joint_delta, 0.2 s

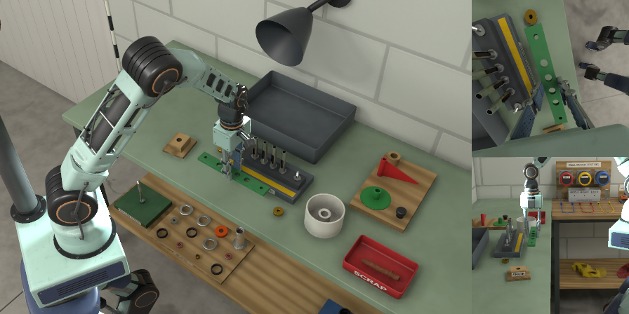R joints 7 33 27 110 -22 42 -85, 477 116 894, 0 0 -100, -89 -46 0, 34. Torso joints 354. Base. Camera 45 -849 2025, 29 64 -71, 91 -42 -1

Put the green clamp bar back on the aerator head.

R523456529462535580468492 B500500500
